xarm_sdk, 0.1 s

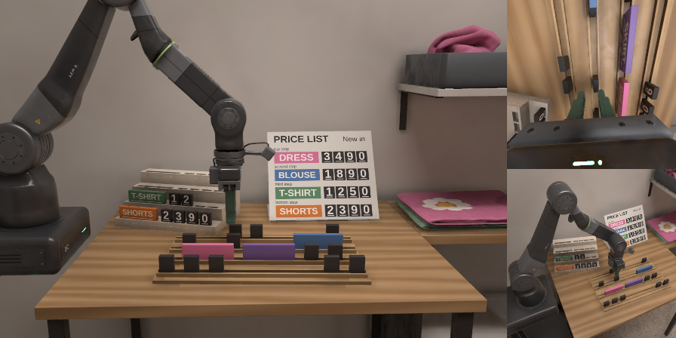R 546 -71 889, 0 0 -100, -2 -100 0, 24. Base. Camera 572 -1167 1225, 2 98 -20, 100 -3 -1
arm.set_servo_cartesian([545.8, -70.8, 888.9, -179.9, 0.0, -1.3])
arm.set_gripper_position(183)
base.move(0.0, 0.0, 0.0)

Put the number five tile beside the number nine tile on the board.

arm.set_servo_cartesian([550.8, -80.5, 874.1, -179.9, 0.0, -3.3])
base.move(-0.1, 0.1, 0.0)
